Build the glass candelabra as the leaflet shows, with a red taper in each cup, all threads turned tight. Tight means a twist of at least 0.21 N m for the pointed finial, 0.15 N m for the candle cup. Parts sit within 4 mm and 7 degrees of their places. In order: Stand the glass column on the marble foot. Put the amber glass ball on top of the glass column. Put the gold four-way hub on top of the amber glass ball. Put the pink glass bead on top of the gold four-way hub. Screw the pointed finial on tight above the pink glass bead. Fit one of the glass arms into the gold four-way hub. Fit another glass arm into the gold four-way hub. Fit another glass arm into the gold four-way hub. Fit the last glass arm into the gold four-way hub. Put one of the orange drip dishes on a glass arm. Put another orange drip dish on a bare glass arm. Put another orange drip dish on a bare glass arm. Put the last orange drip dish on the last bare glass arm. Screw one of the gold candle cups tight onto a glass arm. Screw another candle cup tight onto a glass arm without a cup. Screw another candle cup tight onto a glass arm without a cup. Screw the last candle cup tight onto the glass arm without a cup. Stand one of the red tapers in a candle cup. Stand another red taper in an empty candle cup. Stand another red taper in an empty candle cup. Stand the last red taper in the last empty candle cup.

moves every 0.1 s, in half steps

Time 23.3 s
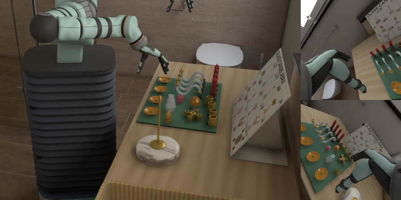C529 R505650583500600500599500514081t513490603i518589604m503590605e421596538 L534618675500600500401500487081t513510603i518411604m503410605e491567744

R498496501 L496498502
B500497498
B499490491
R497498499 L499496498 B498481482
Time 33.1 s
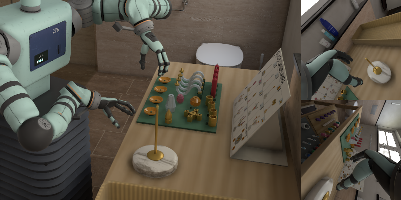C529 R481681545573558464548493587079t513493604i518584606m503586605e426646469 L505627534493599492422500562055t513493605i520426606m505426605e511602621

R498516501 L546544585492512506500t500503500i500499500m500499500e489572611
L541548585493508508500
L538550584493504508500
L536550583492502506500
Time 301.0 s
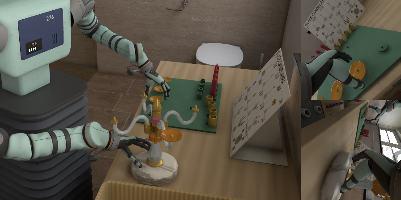C529 R499695509574558468545492589079t503494603i513587604m503585605e398651464 L510694615500600500403500524072t513503605i520418605m506419605e437640674

L501522497
L499510498
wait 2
Lt500497500i500503500m500502500
Lt500495500i500505500m500504500
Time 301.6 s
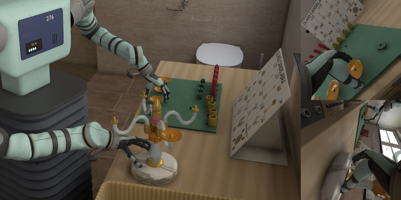C529 R499695509574558468545492589079t503494603i513587604m503585605e398651464 L510697615500600500403500524071t513502605i520419605m506419605e436642673

Li500505500m500505500
Lt500496500i500505500m500505500
Lt500496500i500505500m500505500
Lt500496500i500505500m500505500
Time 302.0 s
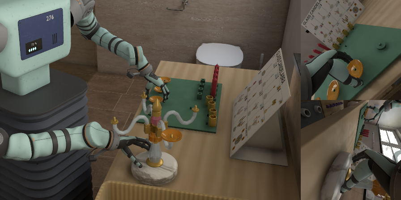C529 R499695509574558468545492589079t503494603i513587604m503585605e398651464 L510697615500600500403500524059t513497605i520426605m506425605e436642673

Lt500496500i500505500m500505500
Lt500496500i500505500m500505500
Lt500501500i500499500m500502500
Lt500495500i500502500m500502499
Lt500488500i500505500m500505499
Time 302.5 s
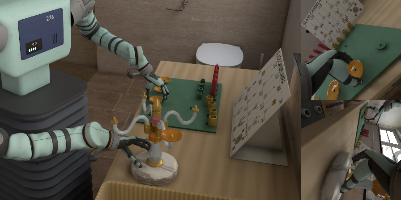C529 R499695509574558468545492589079t503494603i513587604m503585605e398651464 L510697615500600500403500524054t513495605i520428605m506429605e436642673

Lt501483499i499508500m500507499
Lt501485499
Lt501485499i499509500m500508499
hold
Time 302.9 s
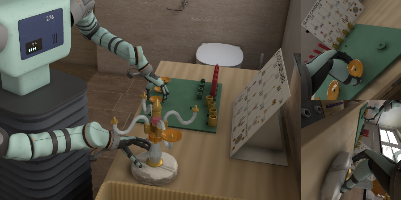C529 R499695509574558468545492589079t503494603i513587604m503585605e398651464 L510697615500600500403500524051t513493605i520429606m506429605e436642673

hold
L501492497i499509499
L501486497
L502484499
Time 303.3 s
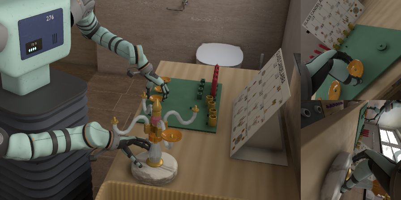C529 R499695509574558468545492589079t503494603i513587604m503585605e398651464 L510695615500600500403500524051t513493605i520430605m506430605e437641673

L500482500
L499478498
L501474497
L503464492500502500500
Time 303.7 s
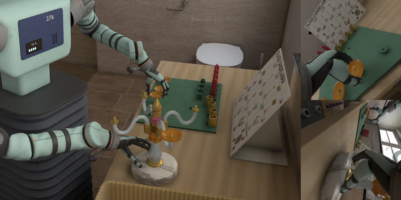C529 R499695509574558468545492589079t503494603i513587604m503585605e398651464 L510690615500600500403500524051t513493605i520430605m506430605e437640674

L508454485500504500500
L518450464500510500500
L529448442500516500500
L535444428501518502500
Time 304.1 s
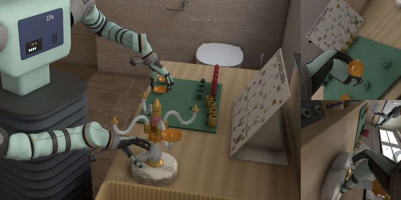C529 R499695509574558468545492589079t503494603i513587604m503585605e398651464 L515679606500600500406500533051t513493605i520430605m506430605e448638674

L537442423501520502500
L539440422498522501500
L538440420498522501500
L534444417498524501500
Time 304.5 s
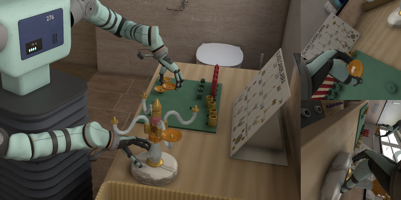C529 R499695509574558467545492589079t503494603i513587604m503585605e398651464 L523667588499600500412499548051t513493605i520430605m506430605e470636667

L533448416498524501500
L530454410498524501500
L529462407498526501500
L525468404497528499500e561508422
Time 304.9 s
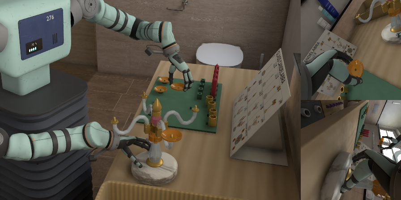C529 R499695509574558468545492589079t503494603i513587604m503585605e398651464 L530658569498600500423498564051t513493605i520430605m506430605e488633653

L521472401497528499500e553510415
L521472400498530501500e549504412
L518470399496530502500
L514466401496530502500
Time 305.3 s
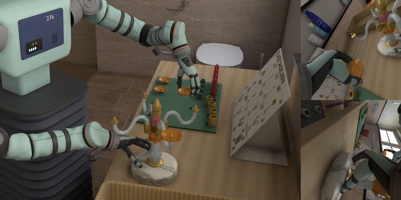C529 R499695509574558468545492589079t502494603i513587604m503585605e398651464 L534652547497600500439498579051t513493605i520430605m506430605e500634634

L513460403498530501500
L513454406497530499500
L512450409497528499500
L510450414498528501500
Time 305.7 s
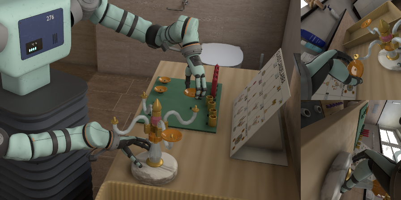C529 R499695509574558467545492589079t503494603i513587604m503585605e398651464 L537642527497600501458498591051t513493605i520430605m506430605e508627614

L509454421498526501500
L507476438497520499500
L502498456497514499500
L502514477e493514474
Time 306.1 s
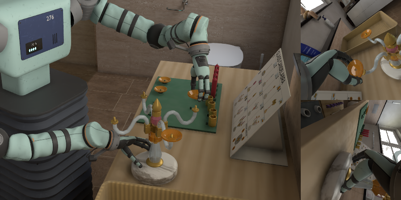C529 R499695509574558467545492589079t503494603i513587604m503585605e398651464 L538638515496600500471499596051t513493605i520430605m506430605e510622600

L501520493498502501500
L500516500
hold
hold
hold
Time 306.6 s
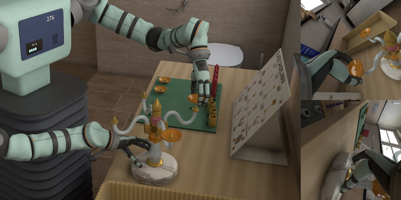C529 R499695509574558467545492589079t503494603i513587604m503585605e398651464 L539641514496600500471499596051t513493605i520430605m506430605e509625599

hold
hold
L498500501
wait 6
L500500500
L501504502501500502500
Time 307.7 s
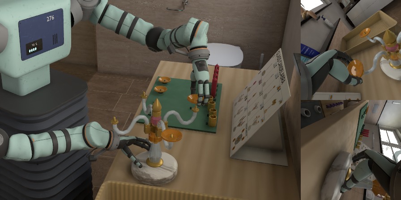C529 R499695509574558467545492589079t503494603i513587604m503585605e398651464 L538641515496600500471499596051t513493605i520430605m506430605e509625599

L500508500499500503500
L500508500499500503500
L500506500
L500506500
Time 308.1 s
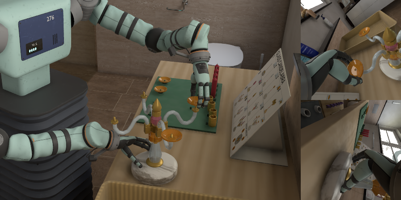C529 R499695509574558467545492589079t503494603i513587604m503585605e398651464 L539643515494600500471499596051t513493605i520430605m506430605e508626599

L500506500
L500504500
L499504498
L499504498
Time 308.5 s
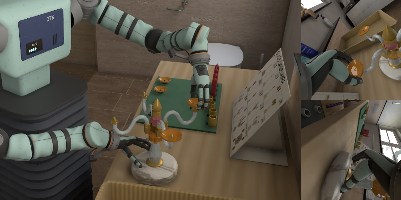C529 R499695509574558467545492589079t503494603i513587604m503585605e398651464 L539645515494600500471499596051t513493605i520430605m506430605e508627599

L500504500
L500506500
L498508501
L498508501
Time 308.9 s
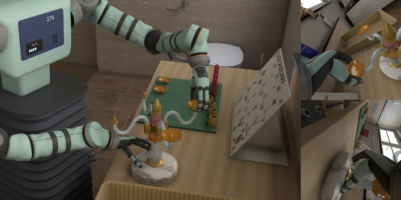C529 R499695509574558467545492589079t503494603i513587604m503585605e398651464 L538647515494600500471499596051t513493605i520430605m506430605e508628599

L500506500
L500506500
L500504500
L500502500
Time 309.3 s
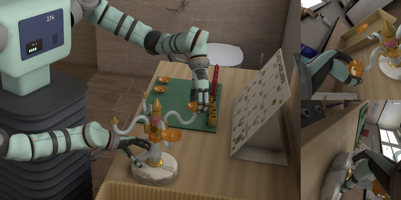C529 R499695509574558467545492589079t503494603i513587604m503585605e398651464 L539648515494600499471499596051t513493605i520430605m506430605e507628600

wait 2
Lt500488499i499506500m500505500
Lt500496500i500502500m500502500
Lt500501500i500499500m500499500
Lt500501500i500499500m500499500
Lt500501500i500498500m500498500
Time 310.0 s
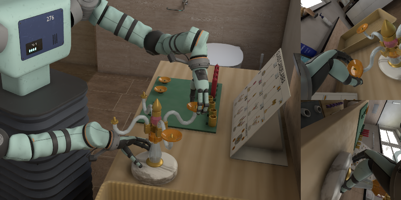C529 R499695509574558467545492589079t503494603i513587604m503585605e398651464 L539648515494600500471499596054t513495605i520428605m506429605e507629599

Lt500502500i500498500m500497500
Lt500506500i500494500m500493500
Lt500506500i500493500m500493500
Lt500504500
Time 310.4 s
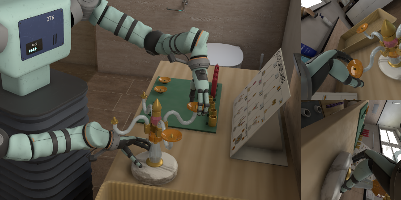C529 R499695509574558467545492589079t503494603i513587604m503585605e398651464 L539648515494600500471499596066t513501605i520422605m506422605e507629599

hold
hold
hold
L500484500
L498468501t500502500i500498500m500498500
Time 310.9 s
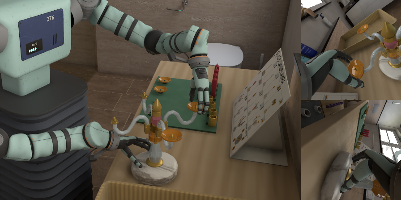C529 R499695509574558467545492589079t503494603i513587604m503585605e398651464 L539646515494600500471499596068t513501605i520420605m506421605e507628599

L501456511500496500500
L502452526500490500500
L503472555502482499500
L506498582502472499500
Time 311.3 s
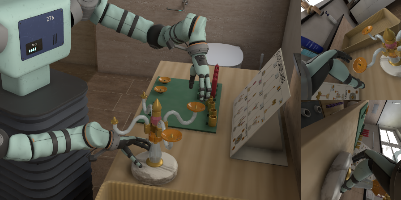C529 R499695509574558468545492589079t503494603i513587604m503585605e398651464 L539639523495600499461499592072t513503605i520418605m506419605e510624605

L510510598500466500500e487518590
L510510603500464500500e481516591
L505510603502464499500
L504512604502466499500
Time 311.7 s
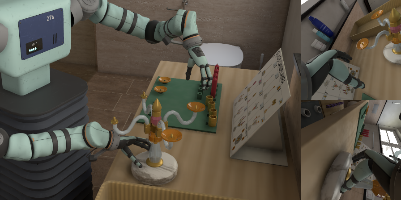C529 R499695509574558468545492589079t503494603i513587604m503585605e398651464 L541642546497600498438500578072t513503605i520418605m506419605e506627626

L501510603502468499500
L499510604502468499500
L497510605503470501500e461490585
L495508604503470501500e454488582
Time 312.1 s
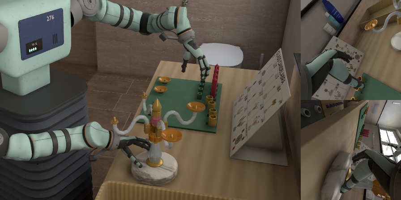C529 R499695509574558468545492589079t502494603i513587604m503585605e398651464 L541644569498600498421500562072t513503605i520418605m506419605e498625646

L492510603503470501500e449482580
L489512602503472501500e443482577
R498510496 L484518600502472499500e435488571
L479524599502472499500e429494563
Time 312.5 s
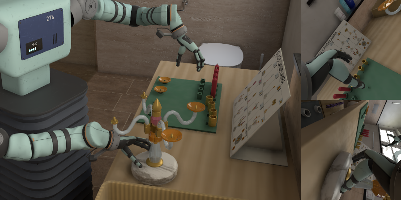C529 R499695509574558468545492589079t503494603i513587604m503585605e398651464 L538648591499600497410500543072t513503605i520418605m506419605e485622664

L475530596504472500500e424506554
L469534592504472500500
L464540588503474501500
L461546585503474501500
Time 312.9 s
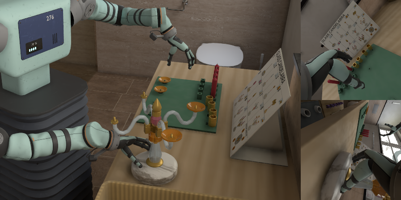C529 R499695509574558468545492589079t503494603i513587604m503585605e398651464 L531656611500600498403500524072t513503605i520418605m506419605e467625675

L457548583503474501500
L456550581504476500500e400532515
L456550581504476500500
L457550578502476499500
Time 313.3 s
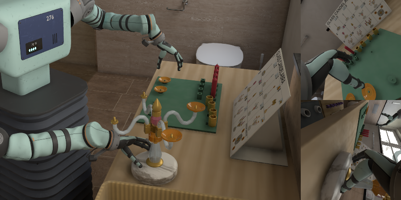C529 R499695509574558468545492589079t503494603i513587604m503585605e398651464 L522667629500600499400500506072t513503605i520418605m506419605e445632679

L460554572502478499500
L467560559503482501500
L482560534503490501500
L492556511
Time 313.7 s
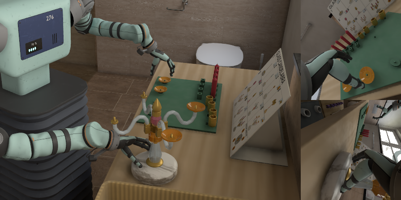C529 R499695509574558468545493589079t503494603i513587604m503585605e398651464 L516680640500600500400500496072t513503605i520418605m506419605e429636676

L498544501
R499512498 L499530498
L501514497
L501502497
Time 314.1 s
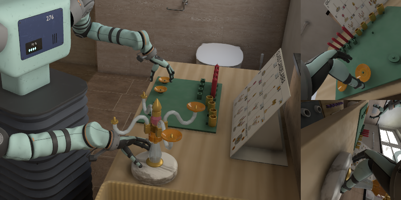C529 R499695509574558468545492589080t502494603i513587604m503585605e398651464 L516686640500600500400500496072t513503605i520418605m506419605e427640674

hold
hold
hold
hold
L501496497
hold
L502496499
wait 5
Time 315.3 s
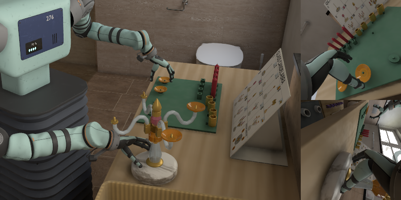C529 R499695509575558468545492589080t502494603i513587604m503585605e398651464 L516686640500600500400500496072t513503605i520418605m506419605e428640674

L501510497500498500500
L500524496
L498534496
L499538498
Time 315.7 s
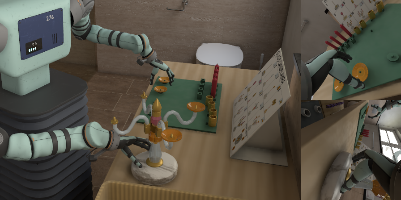C529 R499695509574558468545492589080t502494603i513587604m503585605e398651464 L516691640500600500400500495072t513503605i520418605m506419605e427642672

L499532498
L501522497
L501512497
hold
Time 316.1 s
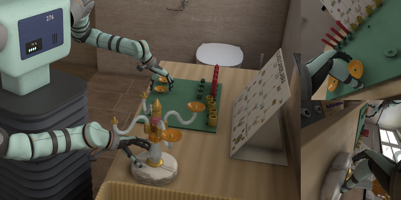C529 R499695509574558468545492589080t502494603i513587604m503585605e398651464 L516697639500600500400500495072t513503605i520418605m506419605e426645670

hold
Lt500498500i500503500m500503500
Lt500496500i500505500m500505500
hold
Lt500496500i500505500m500505500
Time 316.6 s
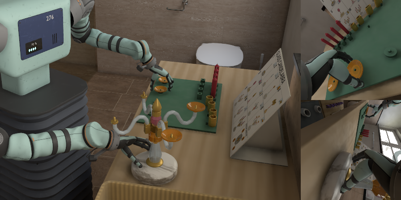C529 R499695509575558468545492589080t502494603i513587604m503585605e398651464 L516697639500600500400500495065t513500605i520423605m506423605e426645670

Lt500496500i500505500m500505500
Li500505500m500505500
Lt500497500i500505500m500505500
Lt500496500i500505500m500505500
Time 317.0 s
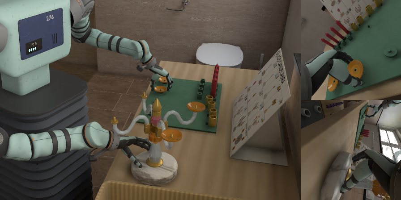C529 R499695509574558468545492589080t502494603i513587604m503585605e398651464 L516697639500600500400500495055t513496605i520429605m506429605e426645670

Li500505500m500502500
Lt500499500i500501500
Lt500493500i500503500m500504499
Lt500487500i499506500m500507499
Lt501485499i499507499m500508498
Lt501485499i499508499m499509498
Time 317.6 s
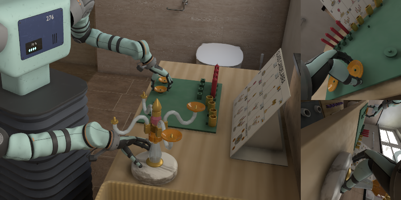C529 R499695509574558468545492589080t502494603i513587604m503585605e398651464 L516697639500600500400500495051t513494605i520430605m506430605e426645670

hold
hold
L500492500m500508499
L500484500
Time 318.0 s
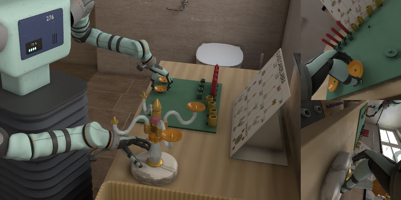C529 R499695509574558468545492589080t502494603i513587604m503585605e398651464 L516696640500600500400500495051t513494605i520430605m505430605e426644670

L499482498
L499482498
L501478497
L503470496
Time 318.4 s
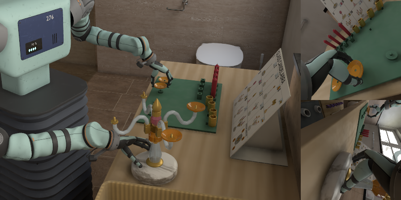C529 R499695509575558468545492589080t502494603i513587604m503585605e398651464 L516692639500600500400500495051t513494605i520430605m505431605e427643671

L503458489501502502500
L506450477501508502500
L514446452500514500500
L520444429500520500500
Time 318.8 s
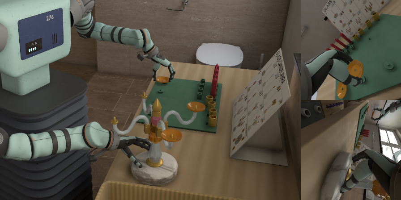C529 R499695509575558468545492589080t502494603i513587604m503585605e398651464 L518681632500600500400500503051t513494605i520430605m505431605e432640674

L523440418500526500500t499485499
L526436415500528500500
L525436413501526502500
L525436413501526502500
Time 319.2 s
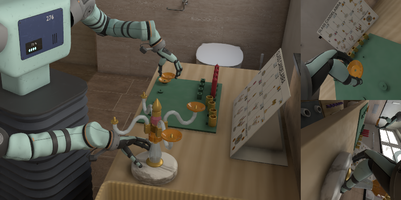C529 R499695509574558468545492589080t502494603i513587604m503585605e398651464 L523668613500600501403499523051t512494605i520430605m505430605e451637674

L522438410498528501500
L519440409498528501500
L513444408498528501500
L507446404498530501500e590478456
